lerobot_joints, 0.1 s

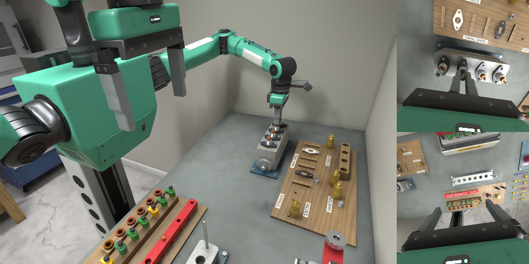R joints 144 40 -110 104 133 -97 59, 465 -186 474, 0 0 -100, 0 -100 0, 110. L joints 115 70 -120 109 96 -81 36, 523 419 158, 0 -1 -100, -1 -100 1, 12. Torso joints 630. Base. Camera 674 -411 592, -47 73 -50, 87 49 -9
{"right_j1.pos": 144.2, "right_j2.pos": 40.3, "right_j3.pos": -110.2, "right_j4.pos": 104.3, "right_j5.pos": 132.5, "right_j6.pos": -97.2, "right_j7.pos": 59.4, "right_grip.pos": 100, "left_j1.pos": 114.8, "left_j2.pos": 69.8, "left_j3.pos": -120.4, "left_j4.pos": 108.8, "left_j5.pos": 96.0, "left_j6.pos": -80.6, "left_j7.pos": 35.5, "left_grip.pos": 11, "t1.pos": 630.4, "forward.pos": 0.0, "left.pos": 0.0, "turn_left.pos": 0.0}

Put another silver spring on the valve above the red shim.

{"right_j1.pos": 144.2, "right_j2.pos": 40.3, "right_j3.pos": -110.2, "right_j4.pos": 104.3, "right_j5.pos": 132.5, "right_j6.pos": -97.2, "right_j7.pos": 59.4, "right_grip.pos": 100, "left_j1.pos": 114.8, "left_j2.pos": 70.1, "left_j3.pos": -120.3, "left_j4.pos": 108.8, "left_j5.pos": 96.3, "left_j6.pos": -80.5, "left_j7.pos": 35.3, "left_grip.pos": 22, "t1.pos": 630.4, "forward.pos": 0.2, "left.pos": -0.2, "turn_left.pos": 0.0}
